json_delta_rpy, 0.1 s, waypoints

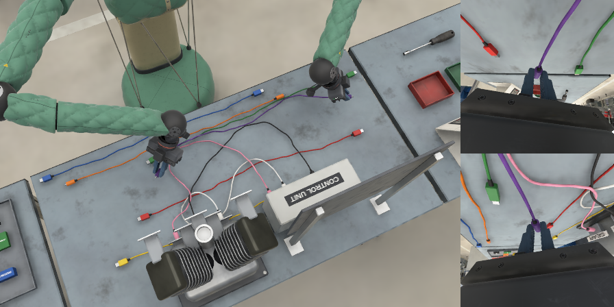R 771 -221 961, 32 -47 -82, 82 57 -1, 14. L 773 509 957, 23 53 -82, -92 40 0, 13. Base. Camera 1294 -197 2401, -31 15 -94, 41 91 1

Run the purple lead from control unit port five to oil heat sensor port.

{"right": {"position": {"x": 37.5, "y": 13.5, "z": 23.9}, "rotation": {"roll": 0.2, "pitch": -0.3, "yaw": 12.6}, "grip": 0.00}, "left": {"position": {"x": 35.0, "y": -47.1, "z": 14.3}, "rotation": {"roll": -0.3, "pitch": 0.1, "yaw": -14.6}, "grip": 0.00}, "base": {"forward": 0.2, "left": -0.3, "turn_left": 0.0}}
